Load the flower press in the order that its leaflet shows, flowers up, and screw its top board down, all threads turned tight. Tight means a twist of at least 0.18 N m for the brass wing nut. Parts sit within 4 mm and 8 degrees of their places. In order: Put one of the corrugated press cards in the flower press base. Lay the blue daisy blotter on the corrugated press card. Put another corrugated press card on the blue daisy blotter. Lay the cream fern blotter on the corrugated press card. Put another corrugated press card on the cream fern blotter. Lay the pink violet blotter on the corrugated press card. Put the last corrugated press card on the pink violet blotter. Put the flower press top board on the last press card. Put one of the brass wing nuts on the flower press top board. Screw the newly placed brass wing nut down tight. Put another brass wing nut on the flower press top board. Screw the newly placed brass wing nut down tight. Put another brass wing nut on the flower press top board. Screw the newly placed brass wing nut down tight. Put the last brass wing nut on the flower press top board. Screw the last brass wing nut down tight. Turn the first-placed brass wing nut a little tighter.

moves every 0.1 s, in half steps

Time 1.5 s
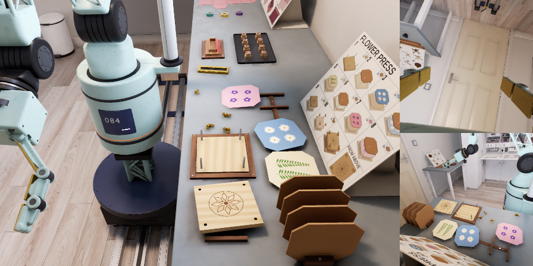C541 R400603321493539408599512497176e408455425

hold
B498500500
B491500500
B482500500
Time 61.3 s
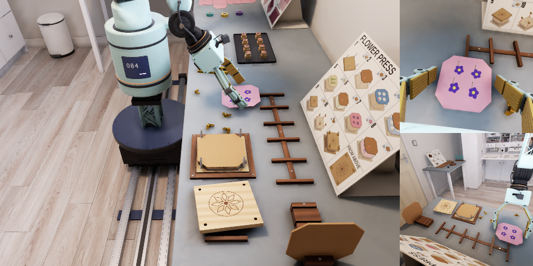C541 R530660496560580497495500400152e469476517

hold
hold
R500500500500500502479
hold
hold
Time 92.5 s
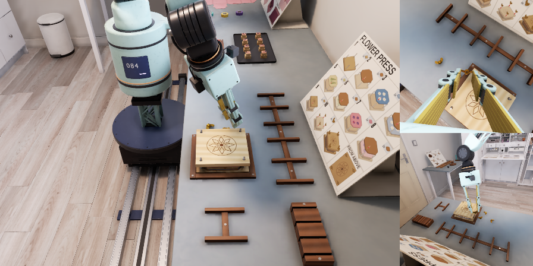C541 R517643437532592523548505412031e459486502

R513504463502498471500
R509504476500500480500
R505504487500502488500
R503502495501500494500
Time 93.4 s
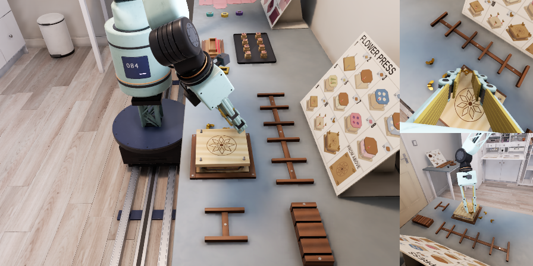C541 R519644432543587524549500413031e454492495

R500506500
R500512500
R500514500
R500510500
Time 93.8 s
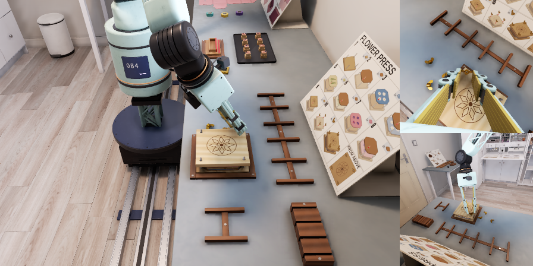C541 R519646432543587525549500413031e455493494

R500506500
R500506500
R500506500
R500506500
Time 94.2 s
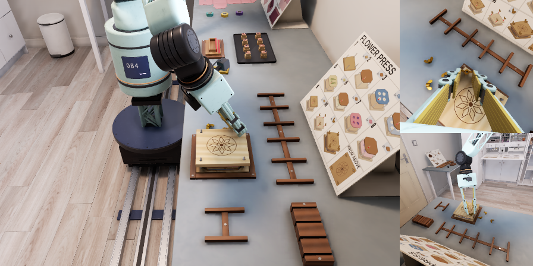C541 R519647432543587524549500413031e455493494

hold
hold
hold
hold
R500498500500500500511
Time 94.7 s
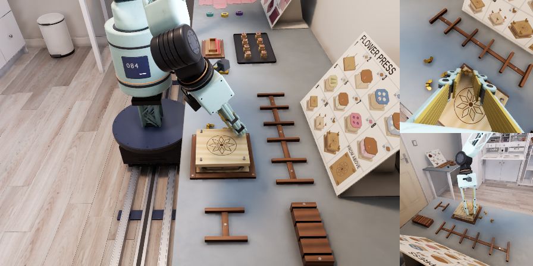C541 R519648432543587524549500413031e455494494

hold
hold
hold
hold
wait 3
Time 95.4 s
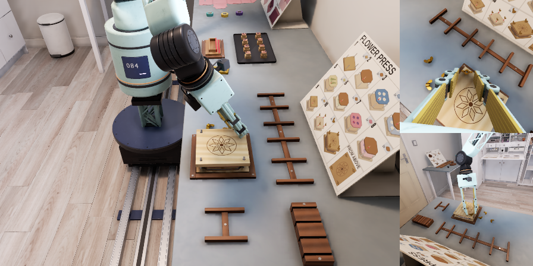C541 R519648432543587524549500413042e455494494

R502498500495490503500
R504496501489480508500
R509494502484474513500
R506494501482470514500
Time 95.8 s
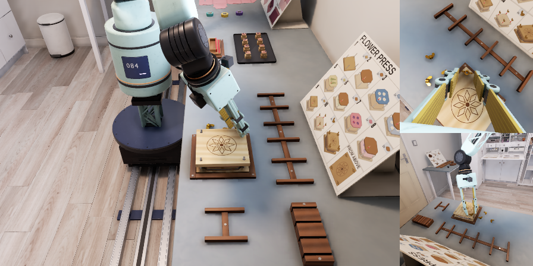C541 R520647432536590523560497420042e458492496

R509494502482470514500
R509498502483470516500
R509500504481468516500
R507502505481468516500
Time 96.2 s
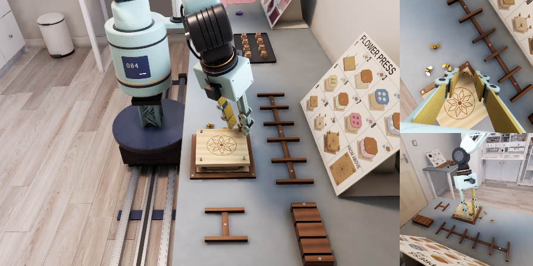C541 R521646433522596518577494437042e465490501

R507502505483470516500
R507504505483470516500
R505506505483470516500
R505504505482470514500
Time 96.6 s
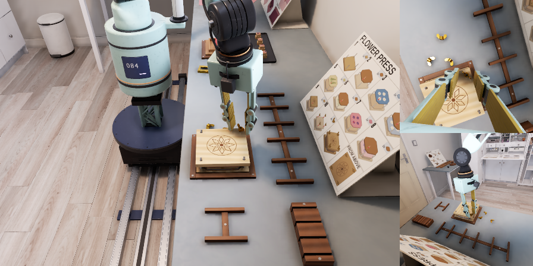C541 R522647434509599509590496457042e472488506

R505504503484474513500
R503502504486478511500
R502502502491486508500
R500500500495494505500
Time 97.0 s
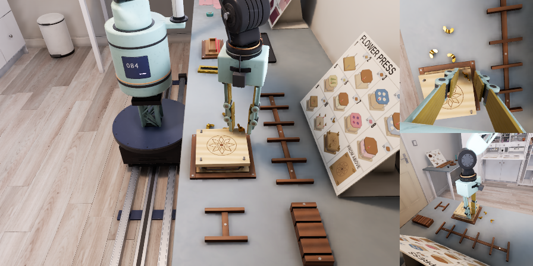C541 R523648435501600501596499472042e477486511

R500502500498498502500
hold
hold
hold
R500500500500502500472
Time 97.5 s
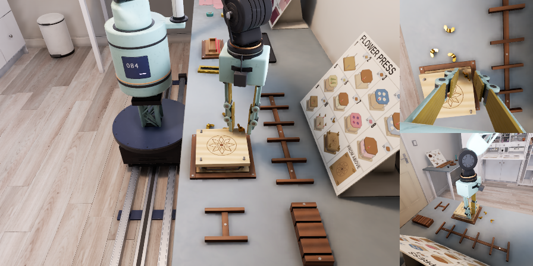C541 R523648435500600500596500473042e477486511

hold
R500500500500502500500
R500500500500510500500
R500500500500538500500
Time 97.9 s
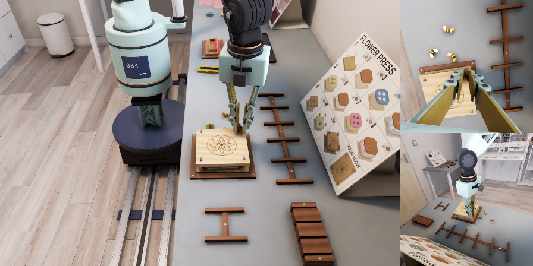C541 R523648435500600500595500469014e477486511

R500500500500566500500
R500500500500580500500
R500500500500582500500
R500500500500582500500
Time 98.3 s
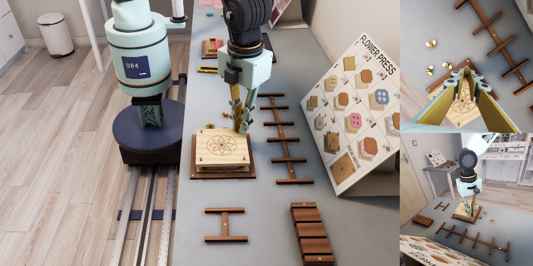C541 R523648435500600500565500424014e477486511

R500500500500580500500
R500500500500582500500
R500500500500582500500
R500500500500580500500
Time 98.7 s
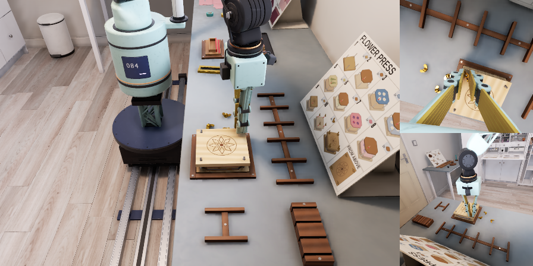C541 R523648435500600500508500400014e477486511

R500500500500580500500
R500500500500582500500
R500500500500582500500
R500500500500582500500
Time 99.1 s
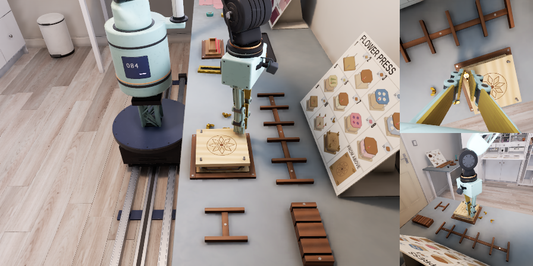C541 R523648435500600500449500414014e477486511

R500500498500580500500
R500500498500580500500
R500500500500582500500
R500500500500582500500
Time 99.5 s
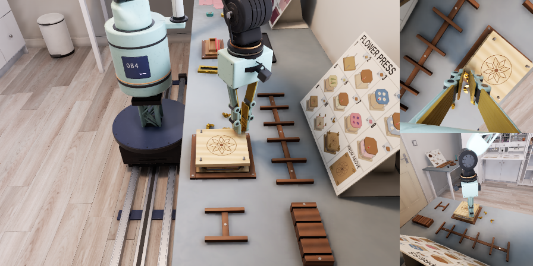C541 R523648435500600500408500460014e477486511

R500500500500580500500
R500500500500580500500
R500500500500582500500
R500500500500582500500
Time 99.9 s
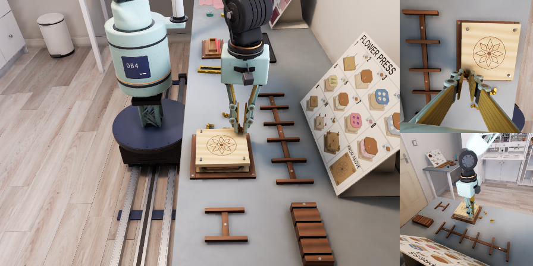C541 R523648435500600500402500521014e477486511

R500500500500580498500
R500500500500580498500
R500500500500582500500
R500500500500580500500
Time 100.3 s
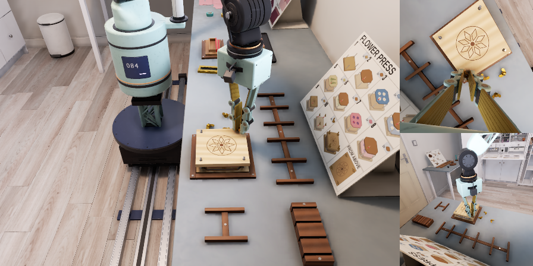C541 R523648435500600500432500574014e477486511

R500500500500580500500
R500500500500582500500
R500500500502582500500
R500500500500580500500
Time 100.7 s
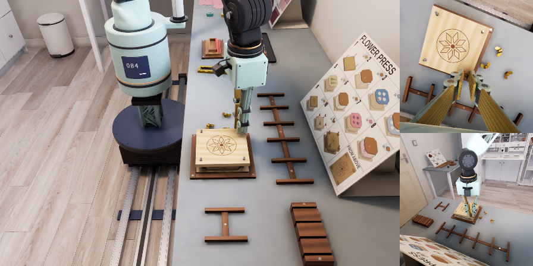C541 R523648435500600500488500599014e477486511

R500500500500580500500
R500498500500582500500
R500500500500582500500
R500500500500580500500
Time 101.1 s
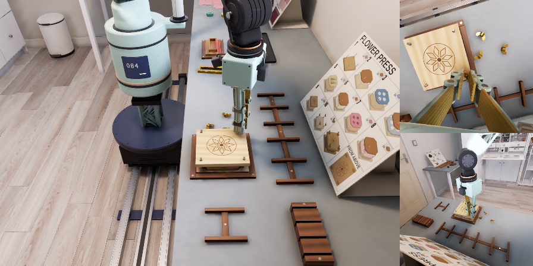C541 R523648435500600500548500588014e477486511

R500500500500570500500
R500500500500540500500
hold
R500500500500500500500
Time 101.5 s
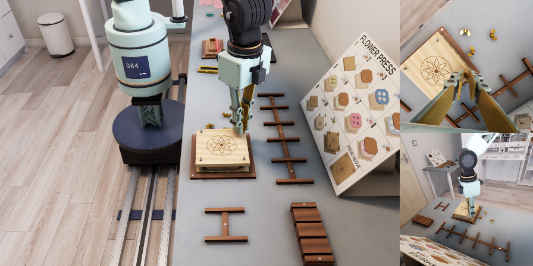C541 R523648435500600500574500567014e477486511

hold
R500500500500490500524
R500500500500458500500
R500500500500430500500
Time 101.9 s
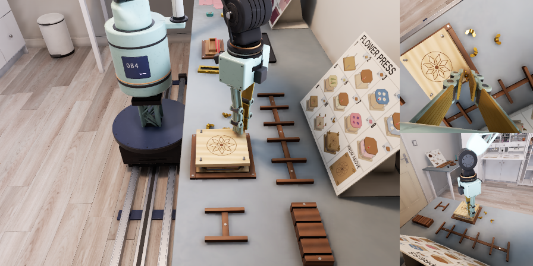C541 R523648435500600500558500581022e477486511

R500500500500420500500
R500500500500418500500
R500500500500418500500
R500500500500418500500
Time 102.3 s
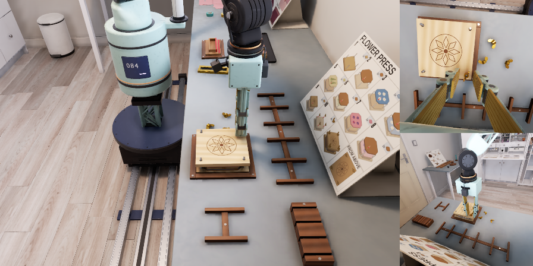C541 R523648435500600500500500600038e477486511

R500500500500418500500
R500500500500418500500
R500500500500418500500
R500500500500418500500
